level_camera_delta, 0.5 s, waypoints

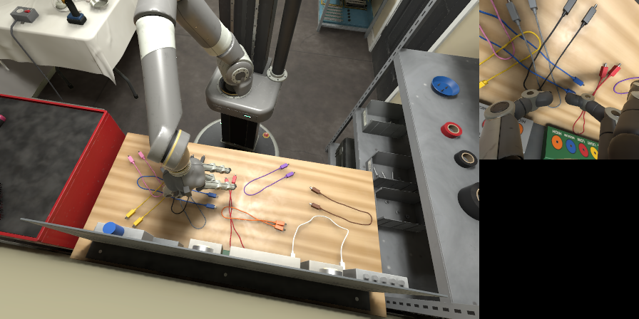R -125 732 260, 5 100 -2, 95 -5 30, 20, tips 0 -23 158, 30 125 157, 0 20 160, -30 125 157. Base. Camera 1666, 3 89 46, 100 -3 0

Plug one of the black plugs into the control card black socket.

R404522577490471495499t500499500i500500500m500501499r500500500 B500500500
